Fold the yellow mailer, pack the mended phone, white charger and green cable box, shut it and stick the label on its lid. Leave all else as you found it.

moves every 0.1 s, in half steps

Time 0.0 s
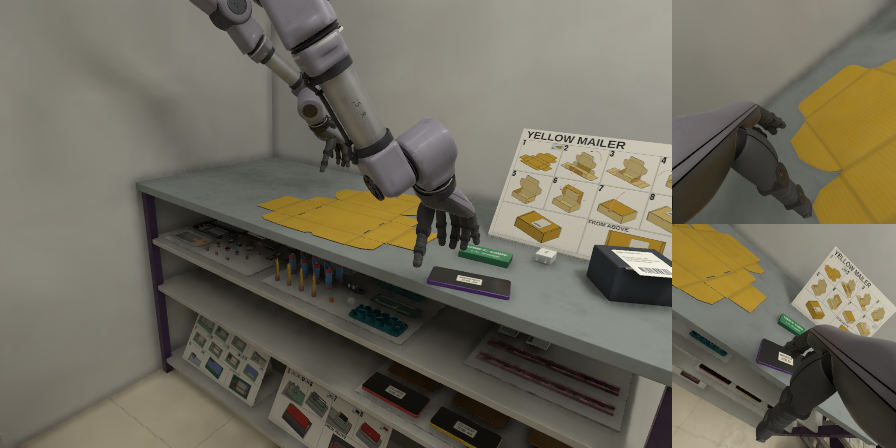C520 R544579429500600500562500579096t515488623i526605624m505606625r484606622l460602603e477473398 L498579596500600500438500421096t515512623i526395624m505394625r484394622l460398603e426471566

hold
Lm500502500
Lm500519499r501511501l500502501
Lm500544485r504542494l505524507
Lm500556462r505563467l511553495
Li500501500m500542456r504552447l512561467
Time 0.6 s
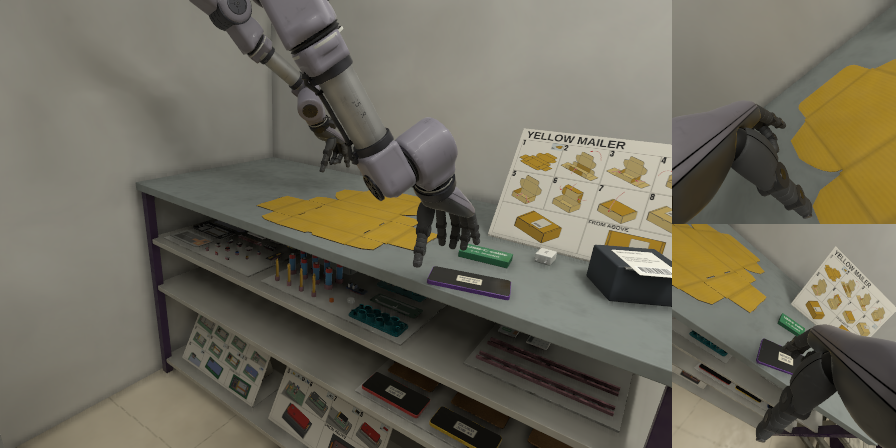C520 R544579429500600500562500579096t515488623i526605624m505606625r484606622l460602603e477473398 L498579596500600500438500421081t515512623i526395624m505438610r488436615l466424610e426471566

Lm500519468r501524456l507540453
Lr500505478l502512465
Li500499500m500502493r500501493l499499484
Li500501501m500500495r500500495l500499494
R505496526506496493500t500503501i500497501m500496500r500496500l501497501 L484508527504496499500t500497501i499508501
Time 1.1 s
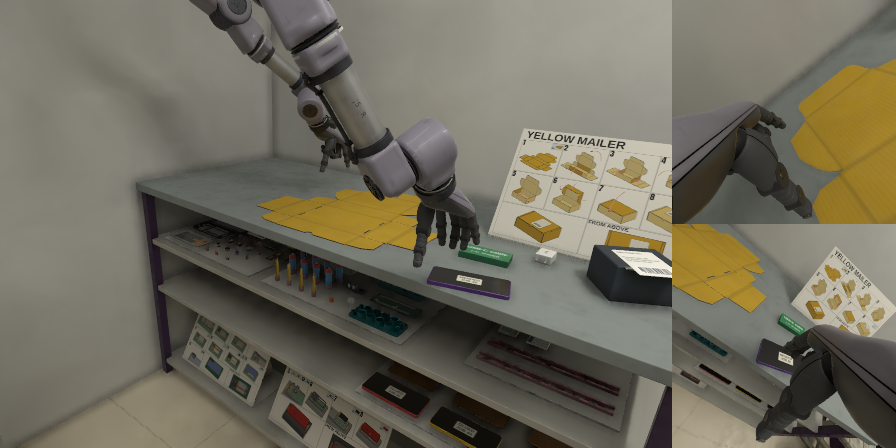C520 R544579430501600500562499579096t515488623i526605624m505606625r484606622l460602603e477473398 L498579596500600500438500421071t515512623i526396625m505457575r489461567l473462561e426471566

R510492565514488481500t500505501i500495501m500495500r500495500l501497502 L459522565513488498500t500493501i499512501l500500498
R513490593520484473500m500495500r500495500 L437528590518482495500t500490501i499512500
R516486598522486467500t500504501i500495500m500495500r500495500 L425528595520482495500t500489501i499511496
R519480595518488466500t500505500i500495500m500495500r500495500l500499501 L426522591520484495500t500490498i499510491
R521476593516490465500t500505500m500495500r500495500l500498501 L421520586522484496500t500489493i500506493
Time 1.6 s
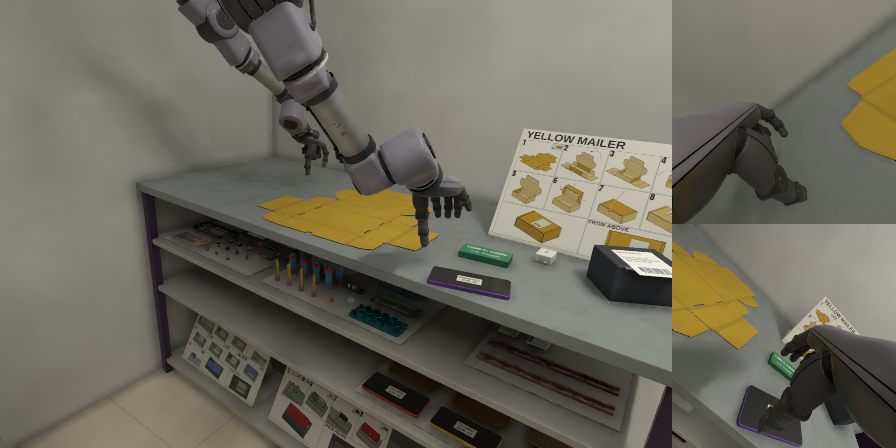C520 R549574455526595520547470583086t515496625i525597626m505598625r485597622l461599605e473480403 L480585620502599517451516414046t515497624i524416620m505456574r489460566l473462560e417479568

R515490594509500476500t500504500i500495500m500495500r500495500l501497502 L413514585524486496500t500489488i500504493
R504516587496512493500t500504500i500496500m500495500r500495500l501496502 L413506579526488497500t500495493i500504494
R495528577485518508500t500505500i500496500m500495500r500495500 L424498570524494494500t500496493i500503495
R484530558479520521500i500496500m500495500r500495500 L443494548520504489500t500497500i500503499r500500499
R477528543478520525500t500504500i500496500m500495500r500495500l501496501 L460490532516512486500t500491499i499507499m500500497r500500497l500500498
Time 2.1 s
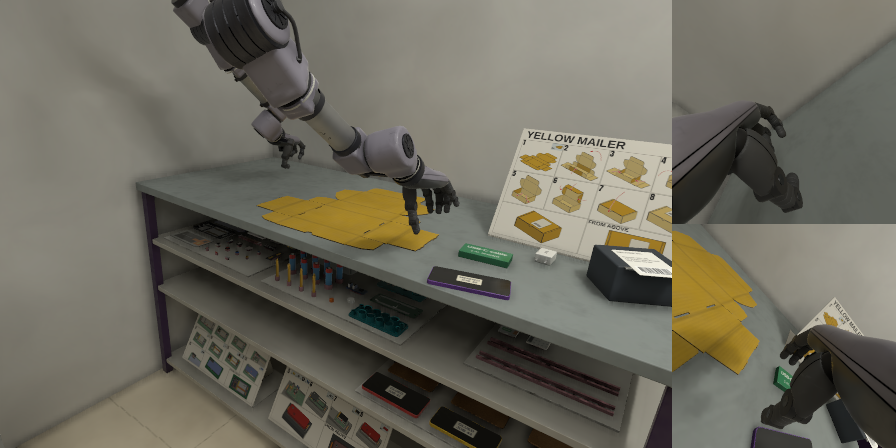C520 R547579474525596508558478579073t515503624i524590626m505590625r485590622l462594607e467491413 L460586638508593536456536418033t515487614i524421613m505456574r489460566l473462560e413481571

R466526546476514526500t500504500i500496500m500495500r500495500l501496502 L476490520514514487500t500499500i500501500m500501500r500499500l500500499
R447526556472502532500t500504500i500496500m500495500r500495500l501498501 L489494509509508492500t500497499i500503499m500500499r500500499
R449518548478496527500t500504500i500496500m500495500r500495500l501497501 Lt501495498i500504498m500500497r500499498l500500498
R474506526488496513500t500504500i500495500m500495500r500495500l501493501 L502498499t500502498i500497500m500500501r500500501l500500501
Rt500504500i500495500m500495500r500495500 L501500498t500504498m500500502
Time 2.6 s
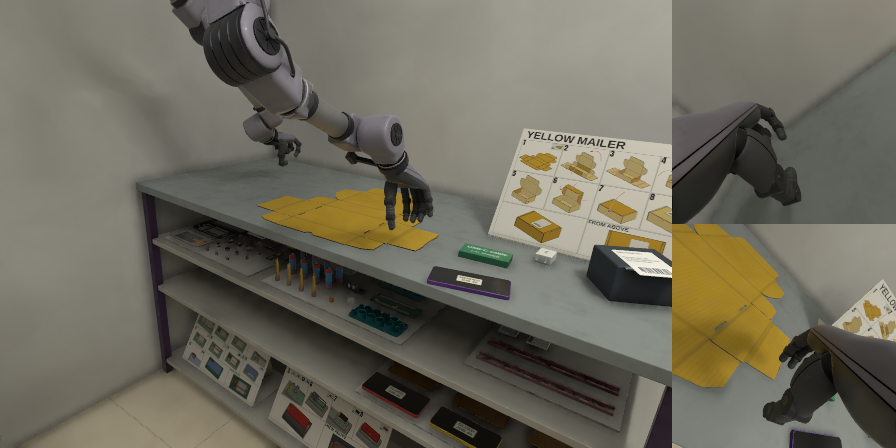C520 R537584483507599490561504579060t515508625i524584626m505583625r486582622l464585610e463498424 L458585640515590540454542422027t516483612i523425612m505457572r489460565l473462558e412481571

Rt500504500i500495500m500495500r500495500l501495500
Rt500504500i500495500m500495500r500495500l501496500
Rt499504500i500495500m500495500r500495500l501496500
R500500500t499504500i500495500m500495500r500495500l501495500
Rt500504500i500495500m500495500r500495500l501496500
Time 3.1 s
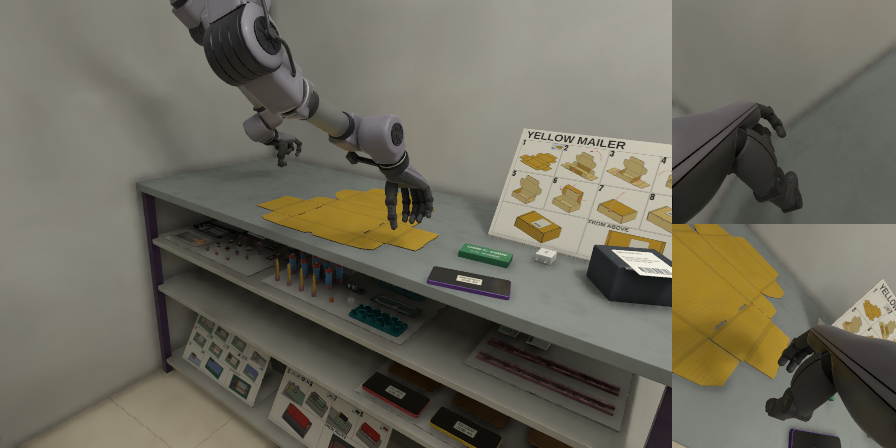C520 R537583483507599490561504579047t515514625i523576626m505575625r487575622l465578609e463498424 L458585640515590540454542422033t515487611i524421613m505457574r489460566l473462559e412481571

Rt500504500i500495500m500495500r500495500l501496500
Rt500505500i499495500m500495500r500495500l501496500
Rt500505500i499495500m500495500r500495500l501496500
Rt500505500i499494500m500495500r500495500l501496500
Rt500505500i499494500m500495500r500495500l501495500
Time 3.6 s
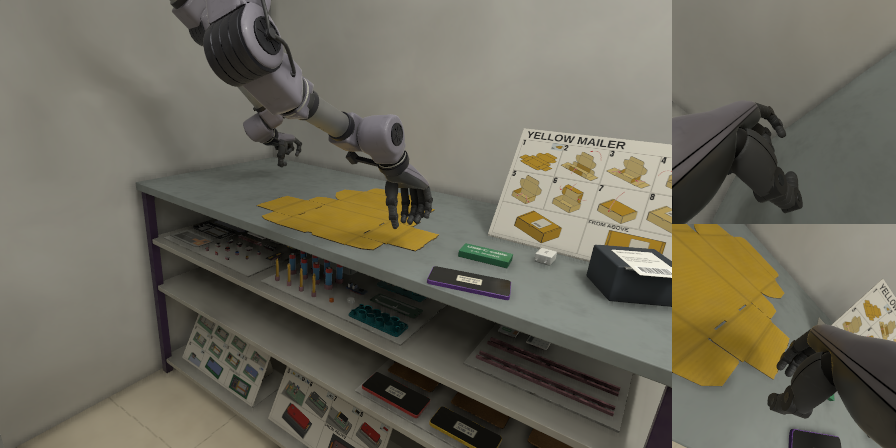C520 R537584483507599490561504579032t515521625i522568626m505567625r487567622l467572609e463498424 L458585640515590540454542422033t515487611i524421613m505457574r489460566l473462559e412481571

Rt500505500i499494500m500495500r500495500
Rt500505500i499494500m500495500r500495500l501495500
Rt500505500i499494500m500495500r500495500l501495500
Rt500505500i499494500m500495500r500495500l501495500
Rt500506500i499494500m500495500r500495500l501495500
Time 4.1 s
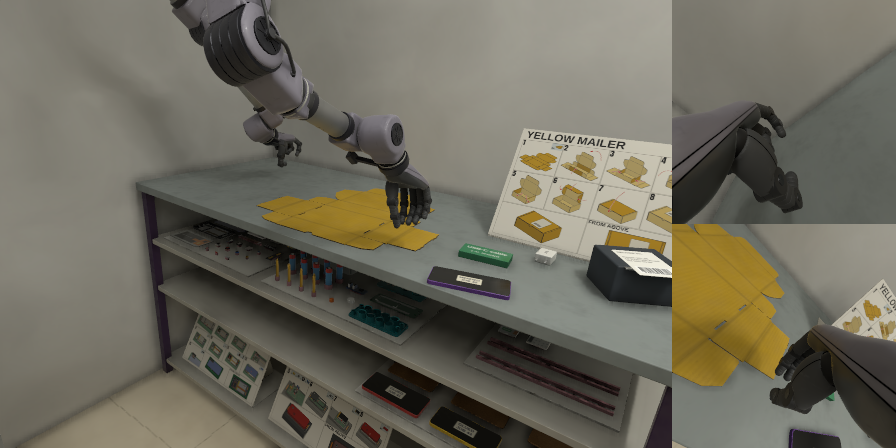C520 R537584483507599490561504579017t515528625i521559626m505560625r488560622l468565609e463498424 L458585640515590540454542422033t515487611i524421613m505457574r489460566l473462559e412481571

Rt500506500i499494500m500495500r500495500l501495500
Rt500506500i499493500m500495500r500495500l501495500
Rt500506500m500495500r500495500l501494500
Rt500506500i500496499m500495500r500495500l501494500
Rt500506500m500496500l501494500
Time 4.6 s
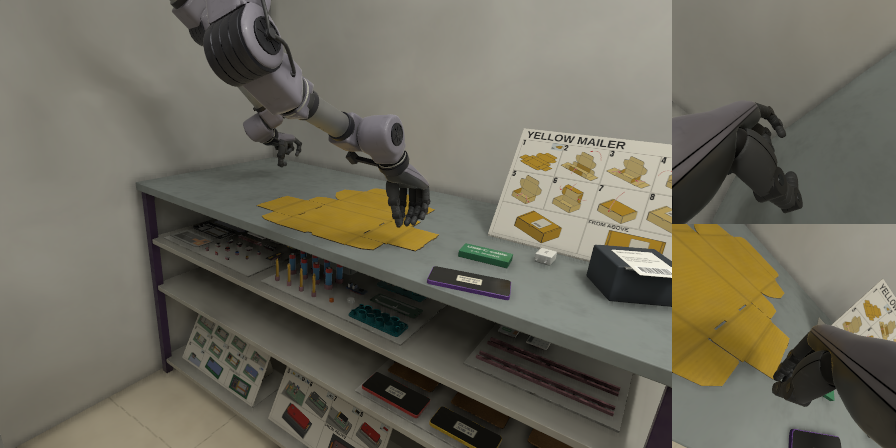C520 R537584483507599490561504579000t515537625i521551625m505552626r489552622l470556610e463498424 L458585640515590540454542422033t515487611i524421613m505457574r489460566l473462559e412481571

Rt500506500l501495500 L500502500
L501504498498502499500
Rt501510496i500495498m500497498 L501508496494504498500
Rt503522490i499487495m500494497 L503512497495506496500
Rt504531483i499482491m500491495 L503514497493508496500
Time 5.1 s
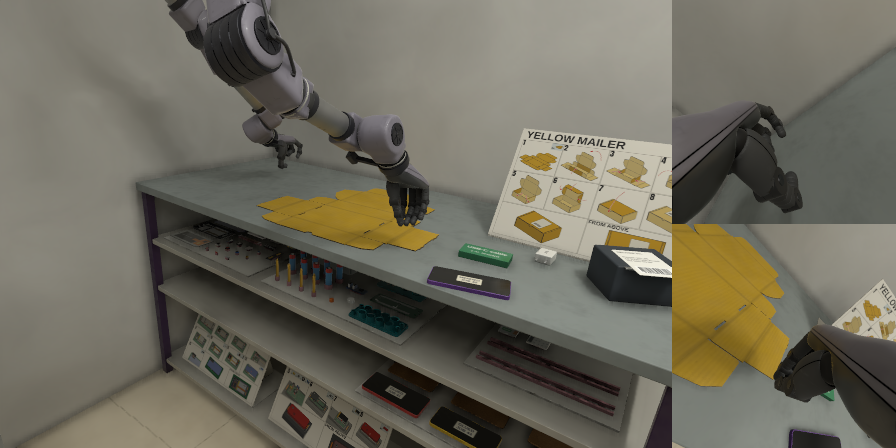C520 R537583483507599490561504579000t515543623i521551626m505549625r489551622l471552610e463498424 L459587639517591537452540422033t516487611i524421613m505457574r489460566l473462559e410484570

Rt503523490i499486494m500494497 L502516492491510495500
Rt502512495i499491497m500497499 L502514492491512495500
Rt501503499i500496499m500499500 L500514485489514495500
Rt501499500i500498499m500501500 L499512483489516495500
L495508480489518495500
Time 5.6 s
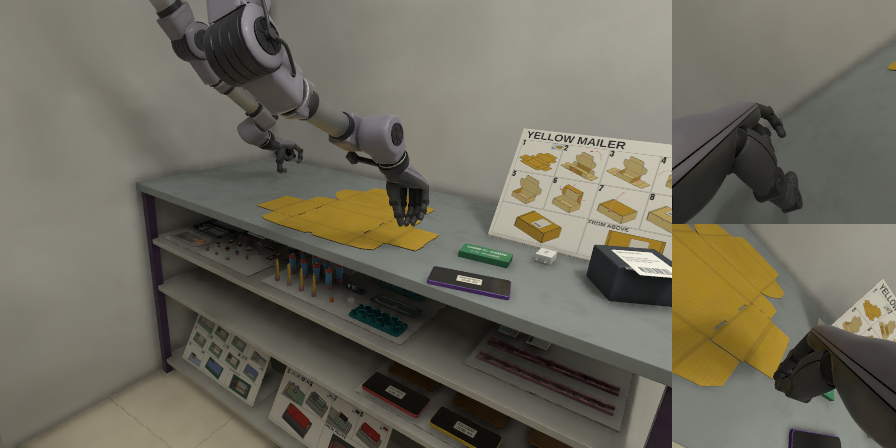C520 R537584483507599490561504579000t514542624i521551626m505550625r489551622l471552610e463498424 L460590636525594525444535425033t516487611i524421613m505457574r489460566l473462559e402492564

Rt500501499 L491504474487520494500
L486496469487524494500
Rm500499500 L484488462489526495500
L478482454490528497500
L473476449490530497500
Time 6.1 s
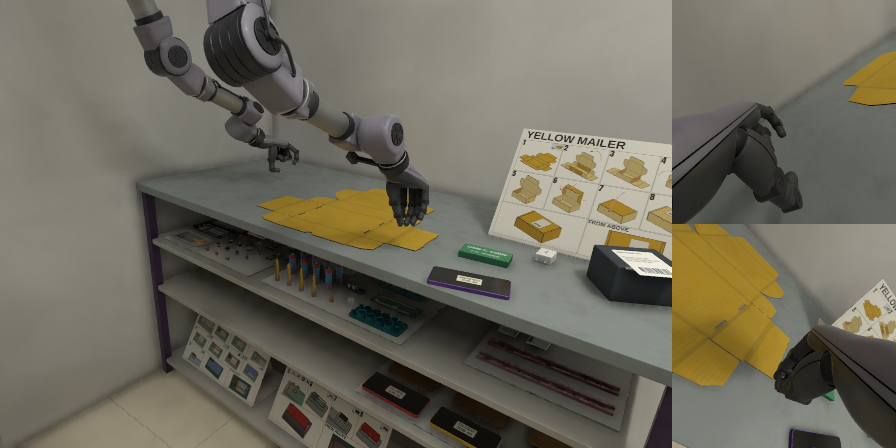C520 R537583483507599490561504579000t514541623i521551625m505550625r489551622l471552610e463498423 L455588625532595509429530437033t516487611i524421613m505457574r489460566l473462559e388502553

L468470443490532497500
L463464440492534500500
L461460433494534500500
L454454427493536502500
L451452424493536502500
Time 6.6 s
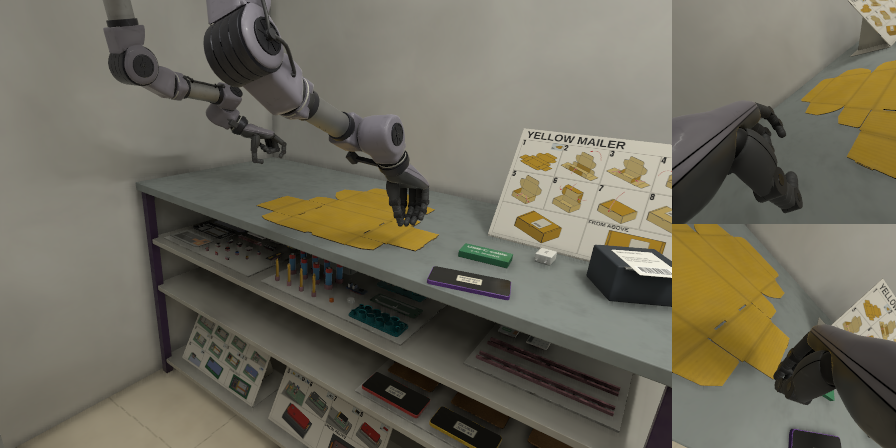C520 R537584483507599490561504579000t514541623i521551625m505550625r489551622l471552610e463498423 L445577606530595493412525460033t516487611i524421613m505457574r489460566l473462559e371507540

L451448426495536503500
L449448425495534505500
Rt501502499 L447448424496534505500
L448452427496532505500
L452454434496528505500
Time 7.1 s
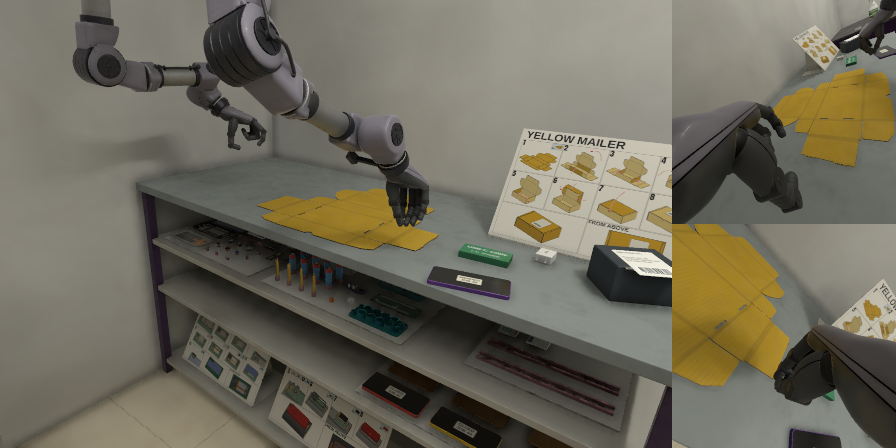C520 R537584483507599490561504579000t515541623i521551625m505550625r489551622l471552610e463498423 L431564586522596483403520487033t516487611i524421613m505457574r489460566l473462559e356507528

L453454439496528507500
L459460447498524506500
Rm500499500 L465466455499520504500
L471474465497516503500
L477478473497514503500
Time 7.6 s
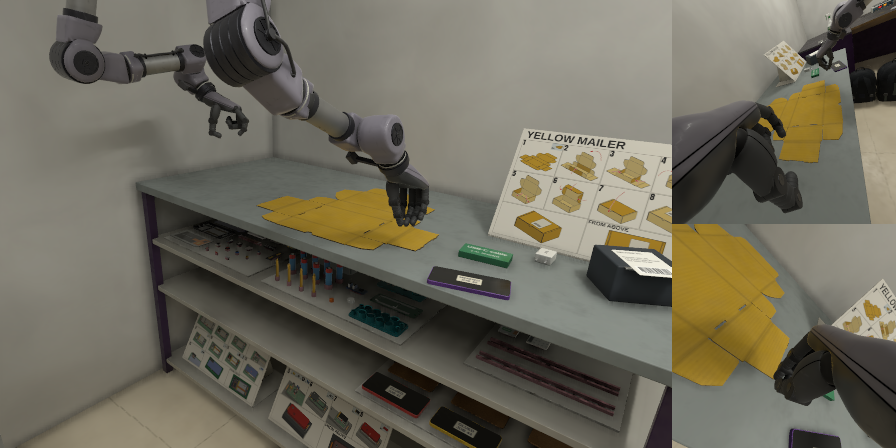C520 R537584483507599490561504579000t515541623i521551625m505549625r489551622l471552610e463498423 L421555574514597479401515505033t516487611i524421613m505457574r489460566l473462559e347506521

L485484481499510504500
Rt500503500 L493492490
R500500500
Ri500498499
hold
Ri500497499
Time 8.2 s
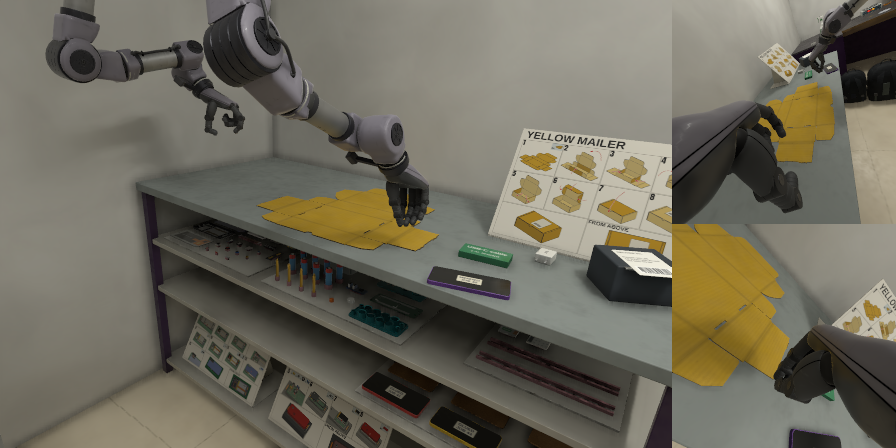C520 R537584483507599490561504579000t514541624i521552625m505550625r489551622l471552610e463498423 L419553571511597478401514509033t516487611i524421613m505457574r489460566l473462559e346505519

R489496509502492501500
R460484537510470503500
R432472562515450504500t501503499
R419468573520440504500
R418466576520436504500
